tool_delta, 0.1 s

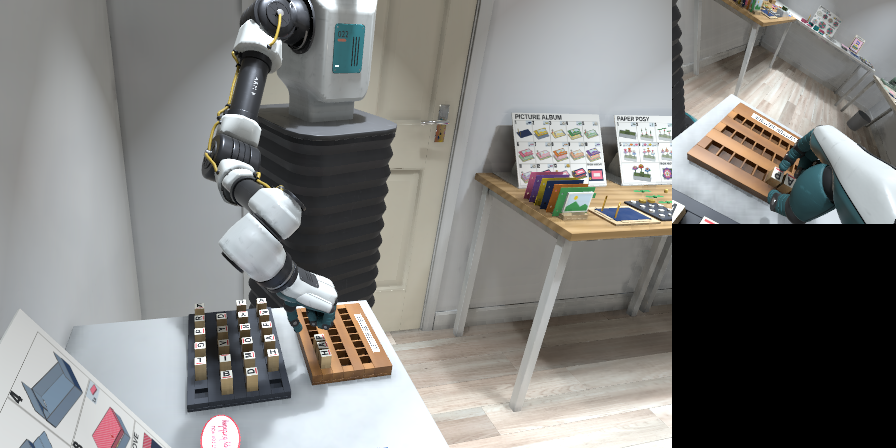R -8 516 706, -1 99 16, 97 -4 26, 14, tips 15 26 124, 15 67 125, 6 43 74, -10 40 66, -21 39 59. Base. Camera 578, 3 41 91, 100 -7 0

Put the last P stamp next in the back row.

R515451493500496500498t500502499i500498500m499500500r500500501l500500499 B500500500
